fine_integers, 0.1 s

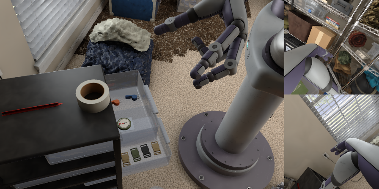R 523 56 851, 35 87 -34, 91 -40 -10, 106, tips 16 -12 136, 28 115 137, 6 116 138, -18 116 134. L 270 520 1010, 59 67 -44, 75 -66 0, 106, tips 17 12 136, 28 -115 137, 6 -116 138, -11 -32 91. Camera 206 824 1244, 25 -61 -75, -91 -42 5
52271,5626,85071,-18224,-10962,-11829,10560,1639,-1214,13573,2838,11469,13733,550,11575,13786,-1762,11577,13388,26982,52014,101030,-21419,-9673,-13347,10560,1650,1247,13562,2840,-11489,13726,550,-11557,13784,-1091,-3167,9126

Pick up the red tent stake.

52467,5304,84971,-18289,-10893,-11879,10560,1639,-1214,13572,2838,11469,13733,550,11575,13786,-1762,11577,13388,28559,51676,99793,-21659,-9543,-13053,9187,1650,147,13662,2740,-10389,13826,550,-10357,13784,-1102,-3107,8866
